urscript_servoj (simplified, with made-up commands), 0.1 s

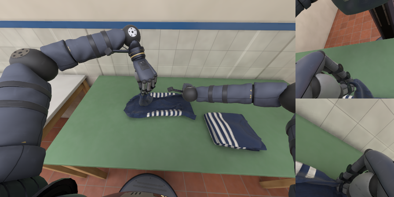R joints 98 32 -123 96 -151 63 -71, 669 -178 41, 33 -8 -94, 91 -22 34, 0, tips 15 40 125, 22 51 126, 6 49 126, -13 47 122, -28 49 109. L joints 104 29 -92 84 138 -92 -82, 461 70 222, 0 0 -100, 77 64 0, 0, tips 18 -40 125, 23 -53 126, 8 -50 126, -13 -47 121, -27 -49 109. Torso joints 608. Head 7 46. Camera 130 10 521, 69 8 -72, 12 -99 0
right: servoj([1.7166, 0.5499, -2.1519, 1.6806, -2.6351, 1.0931, -1.2432])
right: rq_move(255)
right: set_thumb([0.015, 0.040, 0.125])
right: set_index([0.022, 0.051, 0.126])
right: set_middle([0.006, 0.049, 0.126])
right: set_ring([-0.013, 0.047, 0.122])
right: set_little([-0.028, 0.049, 0.109])
left: servoj([1.8122, 0.5078, -1.5984, 1.4697, 2.4119, -1.5991, -1.4262])
left: rq_move(255)
left: set_thumb([0.018, -0.040, 0.125])
left: set_index([0.023, -0.053, 0.126])
left: set_middle([0.008, -0.050, 0.126])
left: set_ring([-0.013, -0.047, 0.121])
left: set_little([-0.027, -0.049, 0.109])
set_torso([0.608])
set_head([0.1217, 0.7980])

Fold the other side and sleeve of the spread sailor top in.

right: servoj([1.7148, 0.5505, -2.1543, 1.6933, -2.6495, 1.1164, -1.2295])
right: rq_move(254)
right: set_thumb([0.019, 0.075, 0.107])
right: set_index([0.019, 0.031, 0.117])
right: set_middle([0.005, 0.038, 0.120])
right: set_ring([-0.013, 0.048, 0.122])
right: set_little([-0.028, 0.050, 0.109])
left: servoj([1.7989, 0.5345, -1.6006, 1.5356, 2.3990, -1.5530, -1.3930])
left: set_thumb([0.019, -0.076, 0.107])
left: set_index([0.019, -0.034, 0.117])
left: set_middle([0.005, -0.038, 0.120])
